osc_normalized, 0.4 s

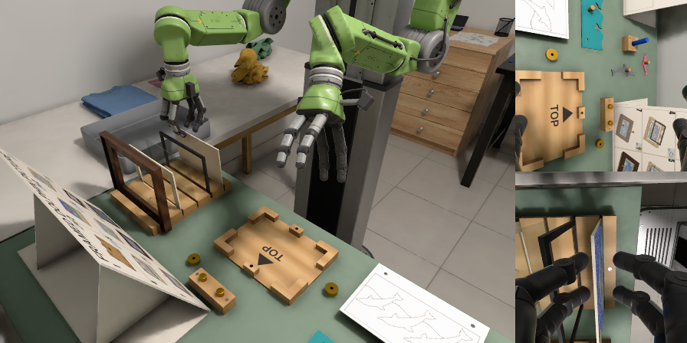R 370 -196 145, 0 0 -100, -100 0 0, 21, tips 18 -18 147, 18 19 146, -18 19 146, -18 -19 146. L 413 242 239, 56 33 -76, 81 -3 58, 126, tips 18 81 143, 18 -80 143, -18 -80 143, -18 80 143. Base. Camera 866 528 610, -60 -56 -58, -68 73 0

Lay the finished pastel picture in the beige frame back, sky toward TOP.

[-0.001, 0.001, -0.045, 0.000, 0.000, 0.000, 0.89, 0.000, 0.037, 0.000, 0.000, -0.025, 0.000, 0.000, -0.025, 0.000, 0.000, 0.025, 0.000, 0.000, 0.000, 0.000, 0.000, 0.000, 0.000, -1.00, 0.000, 0.000, 0.000, 0.000, 0.000, 0.000, 0.000, 0.000, 0.000, 0.000, 0.000, 0.000, 0.000, 0.000, 0.000]
